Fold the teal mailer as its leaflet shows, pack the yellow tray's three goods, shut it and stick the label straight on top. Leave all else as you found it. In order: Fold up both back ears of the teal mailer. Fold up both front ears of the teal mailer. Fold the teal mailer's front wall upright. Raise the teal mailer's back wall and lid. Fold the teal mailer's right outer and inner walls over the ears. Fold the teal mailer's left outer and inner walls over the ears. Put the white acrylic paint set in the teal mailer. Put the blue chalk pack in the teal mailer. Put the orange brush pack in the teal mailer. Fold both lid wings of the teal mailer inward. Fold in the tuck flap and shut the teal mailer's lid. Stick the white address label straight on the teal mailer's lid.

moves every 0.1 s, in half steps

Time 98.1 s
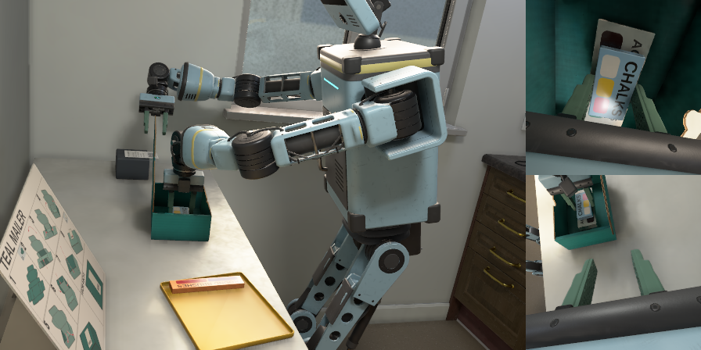C518 R428603660513572432402500481045e498567704 L461648601500600500598500519047e508576542

hold
hold
hold
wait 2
L499498498
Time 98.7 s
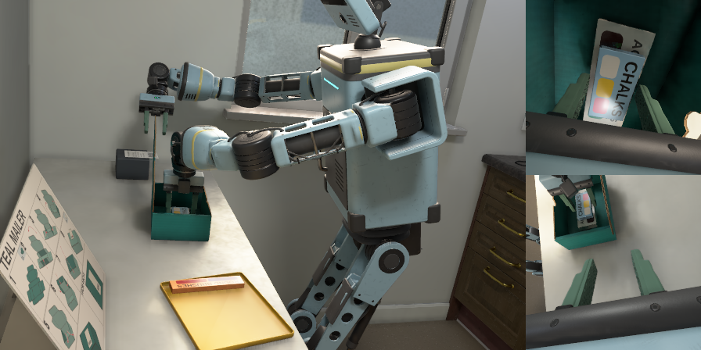C518 R428603659513572432402500481045e498567704 L461648601500600500598500519059e508577542

L499492498
L500480500
L500448500
L502420499500498500497
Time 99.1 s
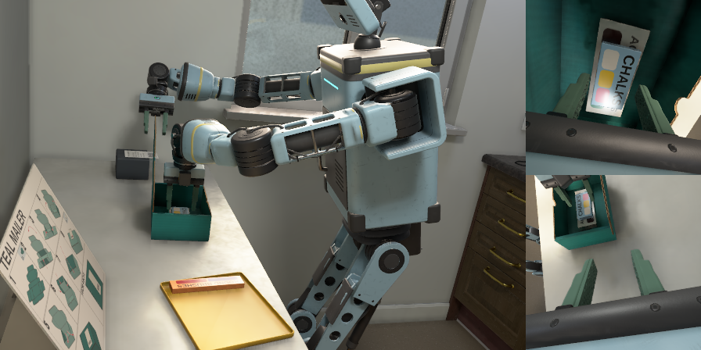C518 R428603659513572432402500481045e498567704 L461640601500600500598500519059e507574541

L505424485500490500500
L511450469500482500500e496476457
L516476454500474500500e503488446
L520492442499468498500
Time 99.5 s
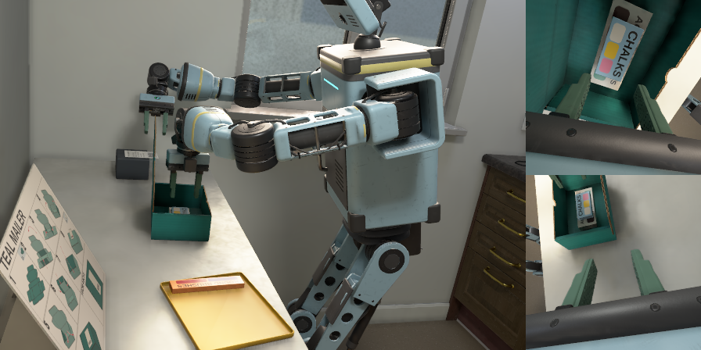C518 R429603659513572432402500481045e498567704 L463630595500600500595500531056e506569531

L522498438499464498500
L520498439500464500497
L519500440500464500500
L520500439500464500500
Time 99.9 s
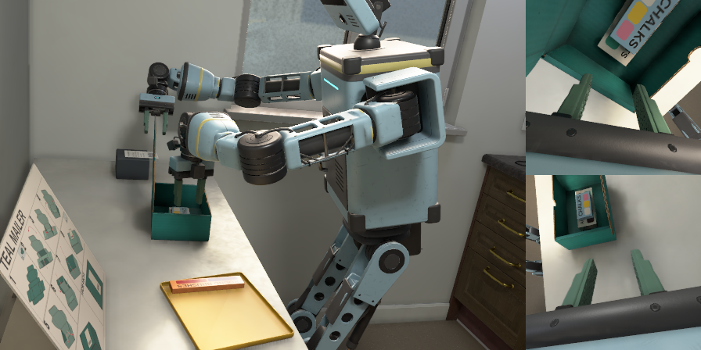C518 R428603659513572432402500481045e498567704 L469630580500600500581500559053e511571518

L520498439500464500500
L520498439500464500500
L521500441501464497500
L521502441501464497500e531496449
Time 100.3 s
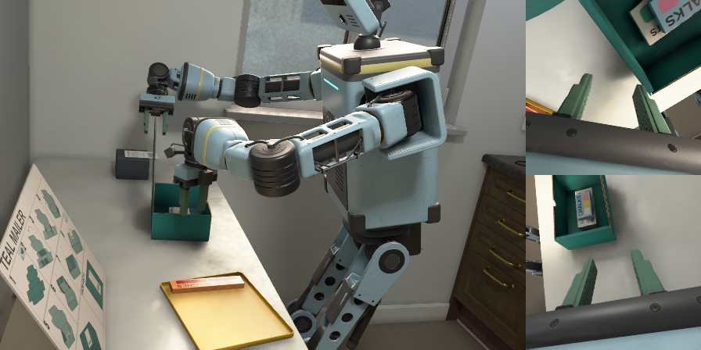C518 R428603659513572432402500481045e498567704 L473630566500600500561500579053e517572506

L520502439500464500500
L520504439500464500500
L520508439500466500500
L520508439500466500500
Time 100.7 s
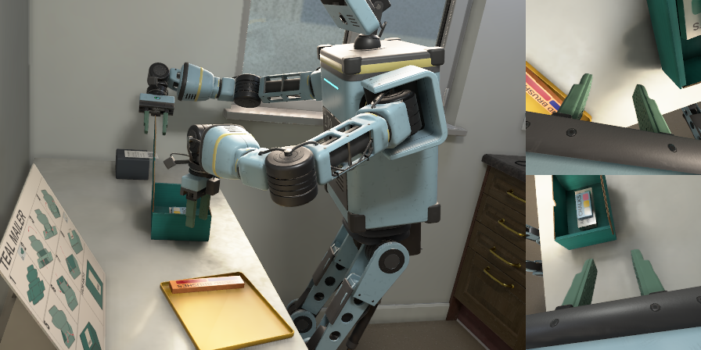C518 R428603659513572432402500481045e498567704 L478631553500600500538500593053e525572495

L520510439499464498500
L520510439499464498500
L519510440500464500500
L521510441500464500500
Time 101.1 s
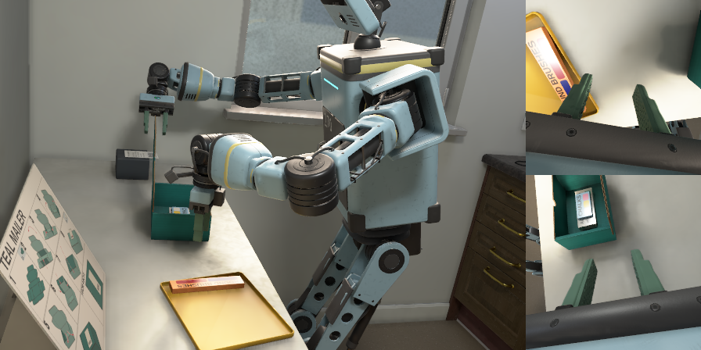C518 R428603660513572432402500481045e498567704 L482633541500600500514500599053e535572486

L520510439500464500500
L520510439500464500500e542488466
L520510439500464500500e542484468
L520510439500466500500
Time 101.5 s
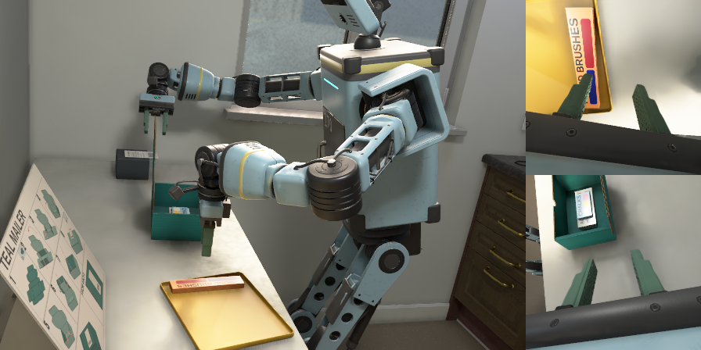C518 R428603660513572432402500481045e498567704 L487635526500600500483500598053e544569478

L521510441500466500500
L519510445500466500500
L512504466500478500500
hold
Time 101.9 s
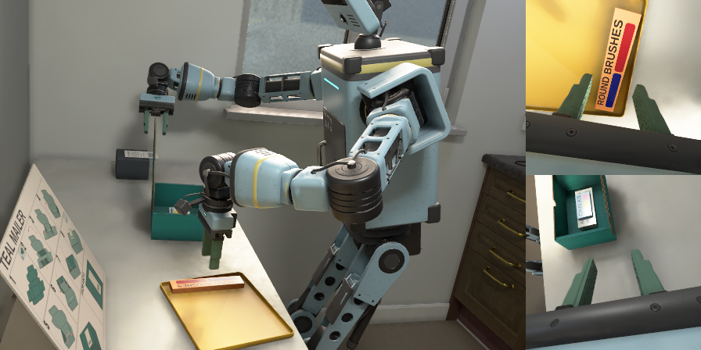C518 R429603659513572432402500481045e498567704 L490636517500600500464500593053e552567474

hold
hold
L509524503500502500497
L522548508500500500496
